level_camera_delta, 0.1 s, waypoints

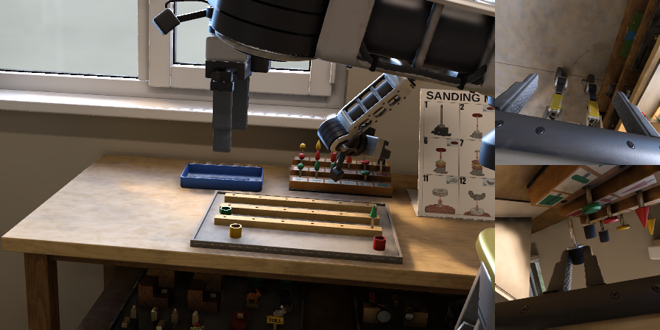R 339 397 1503, 65 35 67, -72 0 69, 18. L -13 188 794, 0 100 0, 16 0 99, 110. Base. Camera 502, 1 28 96, 100 -4 0

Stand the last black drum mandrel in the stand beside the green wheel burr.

R506516502500500500493 L499501500 B500500500
